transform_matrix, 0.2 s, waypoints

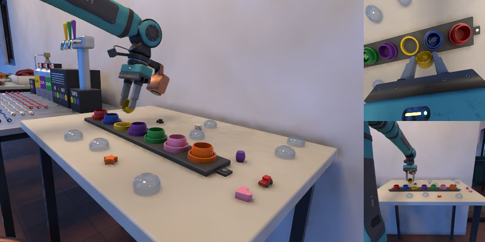R 507 -178 76, -30 7 -95, 24 97 0, 42. Camera 0 -680 191, 84 50 -23, 52 -86 4
matrix: -0.923 0.239 -0.300 0.507 0.228 0.971 0.070 -0.178 0.308 -0.004 -0.951 0.076; gripper: 0.042

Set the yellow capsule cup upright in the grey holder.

matrix: -0.923 0.240 -0.300 0.561 0.228 0.971 0.074 -0.137 0.309 0.000 -0.951 0.077; gripper: 0.040
